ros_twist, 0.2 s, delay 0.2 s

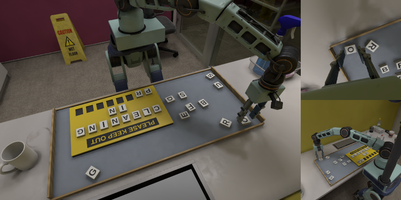R 635 323 810, 0 0 -100, -11 -99 0, 49. Base. Camera 904 -190 1400, -64 20 -74, 33 94 -4

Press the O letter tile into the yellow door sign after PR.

twist: {linear: {x: -0.001, y: -0.001, z: -0.033}, angular: {x: 0.00, y: 0.00, z: 0.00}}
gripper: {position: 0.049}
cmd_vel: {linear: {x: 0.000, y: 0.000}, angular: {z: 0.00}}
